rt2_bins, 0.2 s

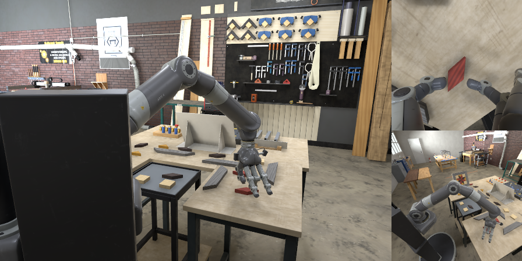R 384 -573 39, -7 -1 -100, -99 -11 7, 41, tips 0 -33 158, 30 124 157, 0 31 160, -30 122 159. Base. Camera -585 -112 543, 95 -22 -24, -22 -97 1

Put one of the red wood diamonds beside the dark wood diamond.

0 129 128 118 128 128 128 187 128 128 128 128 128 128 128 128 128 128 128 128 128 128 128
